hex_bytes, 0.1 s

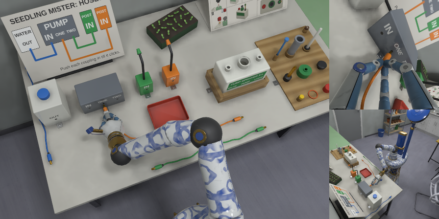R -209 1190 496, -32 52 79, 70 -43 57, 2, tips 0 -10 147, 5 2 145, -9 7 147. Base. Camera 1242, 2 91 40, 100 -2 0

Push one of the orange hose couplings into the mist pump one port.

80780E812800800800FFF800800800800800800800800800800800800
